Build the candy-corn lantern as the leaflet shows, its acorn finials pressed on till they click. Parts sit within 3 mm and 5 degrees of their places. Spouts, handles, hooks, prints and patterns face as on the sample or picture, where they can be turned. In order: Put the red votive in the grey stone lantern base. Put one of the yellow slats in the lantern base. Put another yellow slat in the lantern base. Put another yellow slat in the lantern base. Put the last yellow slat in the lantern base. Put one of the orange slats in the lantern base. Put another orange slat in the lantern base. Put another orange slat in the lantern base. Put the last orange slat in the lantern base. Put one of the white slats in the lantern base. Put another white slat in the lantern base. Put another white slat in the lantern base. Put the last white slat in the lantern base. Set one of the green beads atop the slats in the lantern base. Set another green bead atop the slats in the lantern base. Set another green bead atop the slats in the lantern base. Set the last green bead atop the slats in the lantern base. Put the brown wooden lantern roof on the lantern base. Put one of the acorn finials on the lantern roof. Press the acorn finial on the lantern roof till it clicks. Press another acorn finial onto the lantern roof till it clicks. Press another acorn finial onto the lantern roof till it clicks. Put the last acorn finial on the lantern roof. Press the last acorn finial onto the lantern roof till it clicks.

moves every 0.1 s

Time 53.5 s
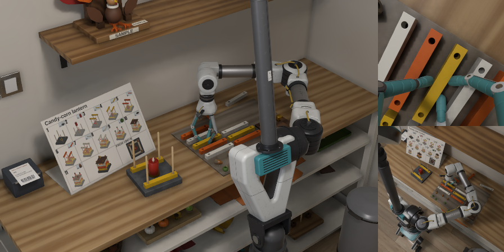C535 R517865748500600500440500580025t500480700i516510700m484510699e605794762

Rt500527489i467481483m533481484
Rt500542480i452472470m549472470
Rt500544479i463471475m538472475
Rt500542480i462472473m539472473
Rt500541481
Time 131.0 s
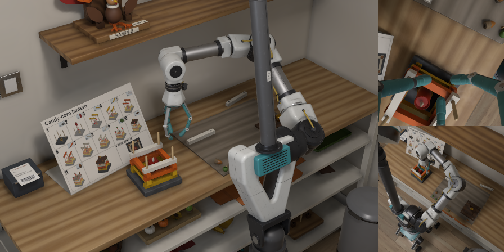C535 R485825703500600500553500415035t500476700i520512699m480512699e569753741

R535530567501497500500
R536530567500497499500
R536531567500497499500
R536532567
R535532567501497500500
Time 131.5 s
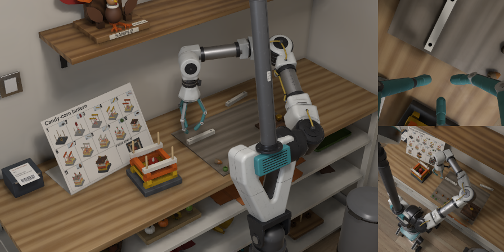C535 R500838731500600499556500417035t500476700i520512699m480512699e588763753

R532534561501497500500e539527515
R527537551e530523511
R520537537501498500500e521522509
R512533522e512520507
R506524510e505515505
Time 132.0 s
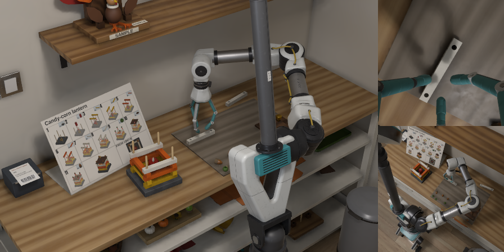C535 R512854754500600500559500419035t500476700i520512699m480512699e600773758

R502513503e501507502
Re501503501
R500501499
hold
hold
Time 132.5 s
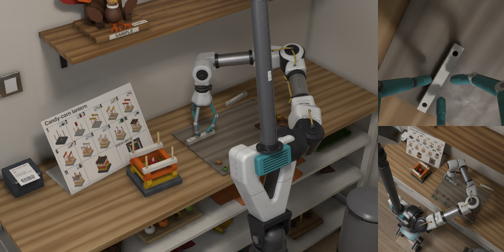C535 R512858755500600500559500420035t500476700i520512699m480512699e601774758

R500506499500499500500
R500513499
R500519499
R500518499
R500512499
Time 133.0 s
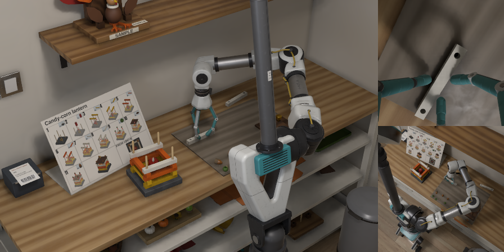C535 R512863755500600500560500420035t500476700i520512699m480512699e600776759

hold
R500502499
Rt500503500i498499500m502499500
Rt500509500i493496500m507496500
Rt500502500i499499500m501499500
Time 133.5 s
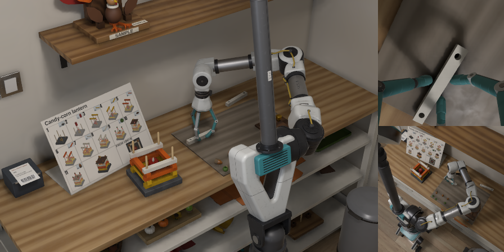C535 R512865755500600500560500420029t500480700i518511699m482511699e600777759

Rt500512496i485491495m515491495
Rt500527488i468480484m533481484
Rt500542479i452471470m548472470
Rt500542479i459472472m540472472
Rt500542480i461471472m538471473
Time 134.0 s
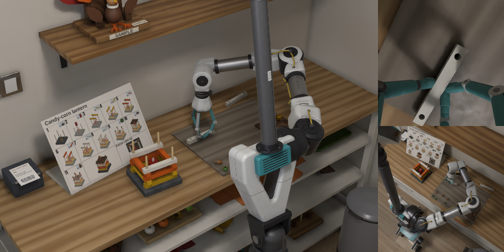C535 R512865755500600500560500420011t500485697i504509695m497509695e600777759

hold
hold
R499487497500496500500
R497473495500490500500
R492458487500481500500
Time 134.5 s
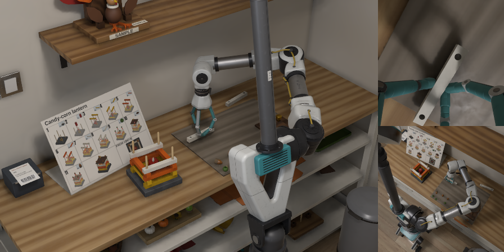C535 R512860754500600500565500424011t500485697i504509695m497509695e601776759

R487450477500474499500
R480448466500469499500
R475451458500467500500e473479491
R472455453500466500500e469478489
R470458450500465500500
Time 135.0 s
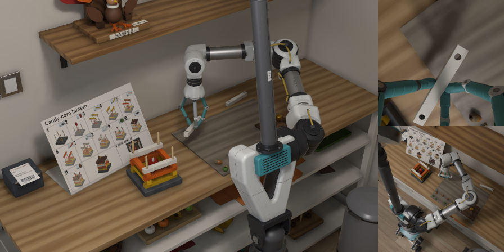C535 R503841740500600500591500459011t500485697i504509695m497509695e592768755

R469461448500465500500
R468464447500465500500
R468467446500466500500
R467468445500466500500
R467470444500466500500
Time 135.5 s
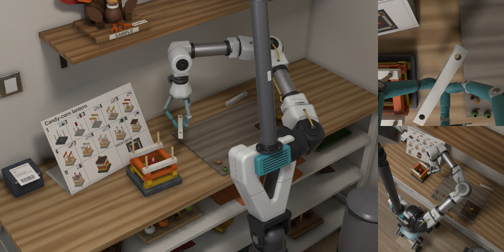C535 R490827719500600500600500506011t500485697i504509695m497509695e576761749

R467472444500466500500
R468476446500467500500
R471481451500470500500e463493477
R478492462500476500500
R485501474500483500500
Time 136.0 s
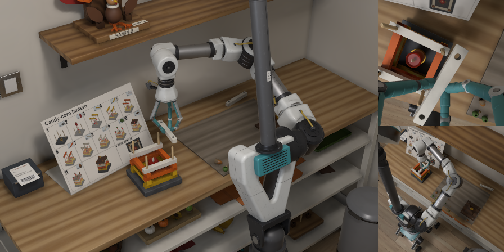C535 R479820700501600501589499546011t500485697i504509695m497509695e559757739

R492505485499490501500
R496503493499495501500
R499501497
hold
hold
R500504498
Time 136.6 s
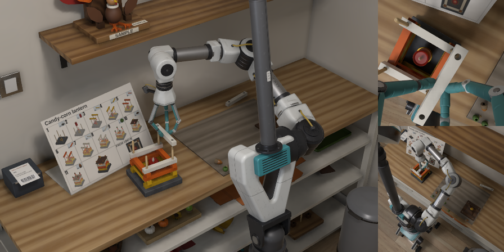C535 R477821698500600500585500552011t500485697i504509695m497509695e556759738

R500509498500501500500
R500515498
R499519499
R499528499
R500535499t500531487i469477481m530477482
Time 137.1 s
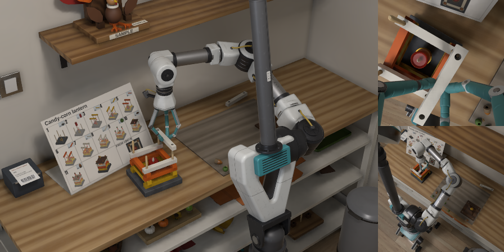C535 R477827698500600500586500551011t500485697i504509695m497509695e556761740

R500536498t500511496i489492495m511492495
R500529499t500499500i501500500m499500500
R500518498t500499500i501500500m499500500
Rt500499500i501500500m499501500
Rt500499500i501500500m499500500
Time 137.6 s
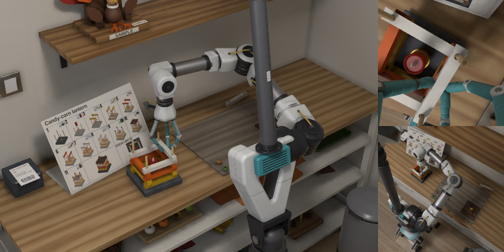C535 R477838698500600500586500551016t500482698i506511696m495511696e555767742

R500500499t500497500i502501500m498501500
Ri503501500
hold
R501499499i507501501m493501501
Rt500499501i509500502m490500502
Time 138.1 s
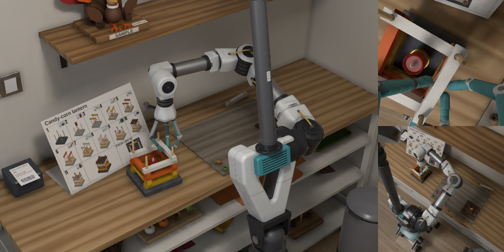C535 R478838698500600500586500551023t500479698i512512697m490512696e555767742

Rt500498502i509500503m490500503
Ri506500502m493500502
Rt500498501m496500502
Ri502500501
R499492499
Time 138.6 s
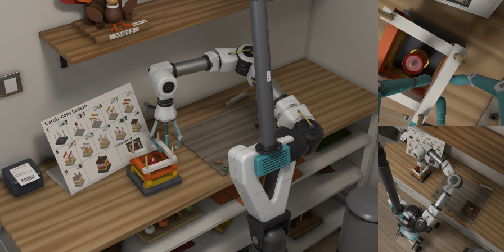C535 R478838698500600500586500551034t500476700i520512699m480512699e555767742

R499479499m499500500
R502467503501502500500
R507460510501506500500
R515465524500510500500e524484505
R525478542500514500500
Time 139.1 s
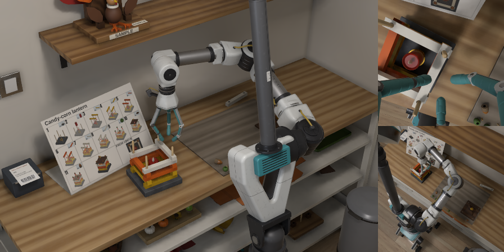C535 R480826703500600500589500545035t500476700i520512700m479512699e559762741

R533493556500516500500
R538504564500517499500
R540510567500518499500
R540513568500518499500
R540514568500518500500e554513519
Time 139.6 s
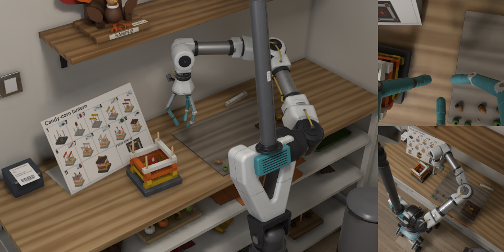C535 R496828729500600499598500522035t500476700i520512700m479512699e579764751

R540514568501518500500e550515516
R540514568501519500500e547514513
R541514568501519499500e546515510
R541514569500518499500
R541513569500518499500
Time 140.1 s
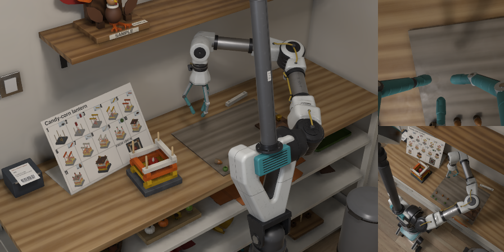C535 R512835758500600499600500496035t500476700i520512700m479512699e599770756

R540513568501518500500
R540514568501518500500
R540514568501518500500
R541514569501518499500e523512501
R541514568501518499500
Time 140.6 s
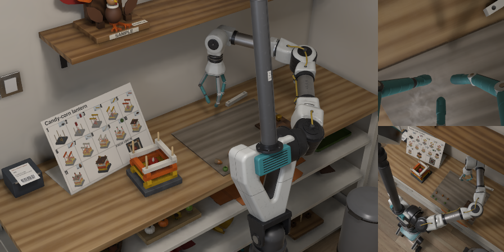C535 R526840784500600499596500474035t500476700i520512700m479512699e612776758

R541514568501518499500
R540514569501518500500
R540514569501519500500
R540514568501519500500
R541514567501518500500
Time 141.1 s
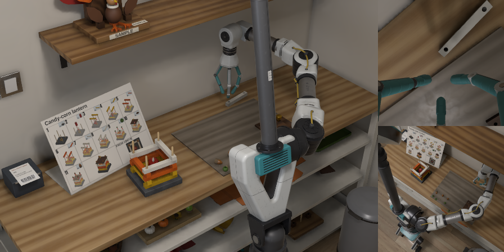C535 R544847815500600499585500447035t500476700i520512700m479512699e615781759

R538518562501517499500
R532524553501515499500
R523528538501513499500
R514527523502510500500
R507521511502507500500
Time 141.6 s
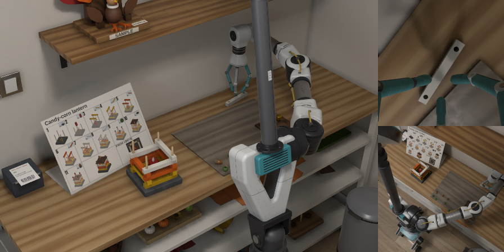C535 R555857833500600499573499432035t500476700i520512700m479512699e609787761

hold
R501505500
hold
hold
R500498498
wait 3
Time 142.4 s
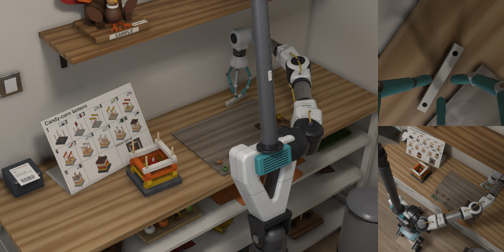C535 R556860834500600500572500430035t500476700i520512700m479512699e609789761

R500497497
hold
hold
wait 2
R500506499
R500513499
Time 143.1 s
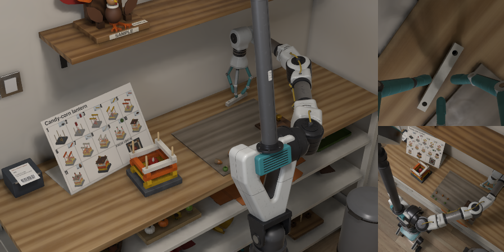C535 R556860834500600500572500430035t500476700i520512700m479512699e609789761

R500519499500499500500
R500519499
R500513498
R500506498500500500500
hold
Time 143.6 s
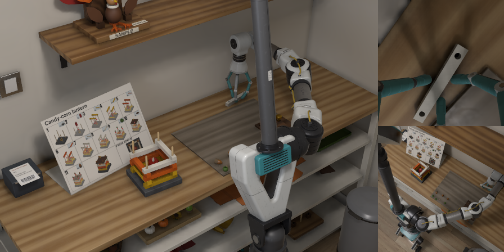C535 R556866834500600500572500431035t500476700i520512700m479512699e609792762

Rt500503500i497498500m502499500
Rt500509500i492495500m507496500
Rt500506500i495497500m509494500
Rt500506500i495497500m504497500
Rt500500499i500499499m505497499
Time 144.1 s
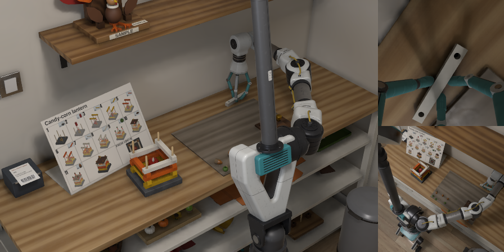C535 R556866834500600500572500431023t500481700i515510700m485509700e609792762

Rt500518494i479487491m519489492
Rt500534485i460476478m538477479
R500498498t500547476i451469467m546470468
Rt500547476i463470473m536470474
Rt500544479i459470470m541470471
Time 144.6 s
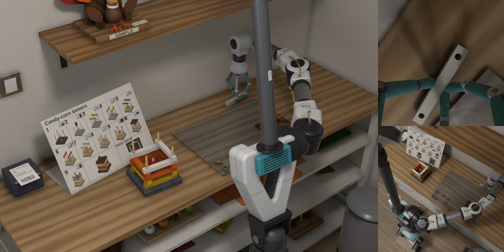C535 R556867834500600500572500431010t500485698i503509696m496509696e609792762

Rm541470470
hold
Ri459469470
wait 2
R499486496500498500500
R496472492500496500500
R487458480500492500500e500479497
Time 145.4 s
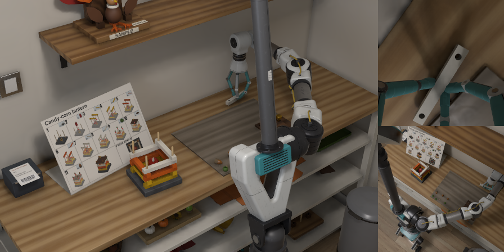C535 R555864834500600500573500432010t500485698i503509696m497509696e610791761

R478451466500488500500
R469453452500486500500
R463458443500485500500
R460465438500484500500
R457468435500484500500
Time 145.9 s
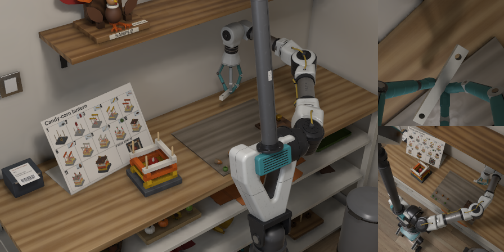C535 R543846816500600501585500447010t500485698i503509696m497509696e613780759

R456471433499484500500
R456472433499484500500
R456474433499484500500e481485498
R456475433499484500500e479485497
R455477432499484500500e475484496
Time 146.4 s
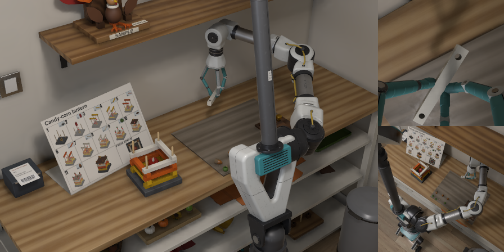C535 R527837792500600500594500465010t500485698i503509696m497509696e608774758

R455478432500484500500
R455480431500484500500
R455482431500484500500
R455483432499484500500
R455484432499484500500
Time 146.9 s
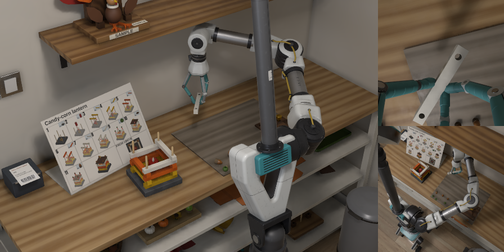C535 R507828763500600501599500490010t500485698i503509696m497509696e595768755

R455485431499484500500e456488489
R454487430500484500500
R454488430500484500500
R454490430500484500500
R454491431500484500500
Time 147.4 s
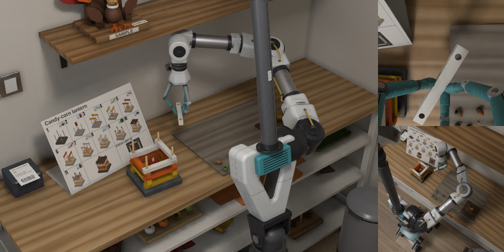C535 R489823735501600501599499512010t500485698i503509696m497509696e575762749

R454492430499484501500
R454494430499484501500e448494471
R454495430500484501500
R454497431500484500500
R454497431500484500500
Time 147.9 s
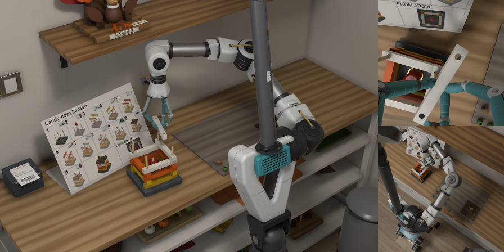C535 R470821707501600500594499534010t500485698i503509696m497509696e553759736

R458498435500485500500
R462499442500486501500
R470500454500489501500
R478500466500492501500
R487500479
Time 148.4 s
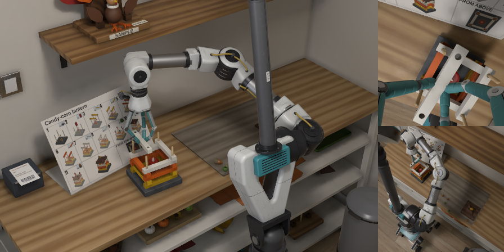C535 R455821686501600501586499551010t500485698i503509696m497509696e536760721

hold
hold
hold
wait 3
R501500500
hold
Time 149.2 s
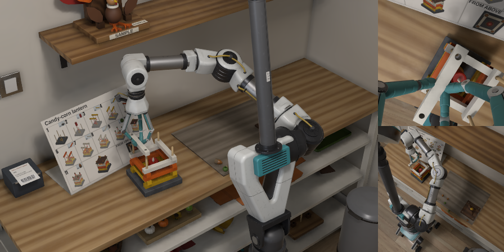C535 R454821683500600500585500552010t500485698i503509696m497509696e534760719

hold
hold
hold
R501504499
R501509499
R501515499
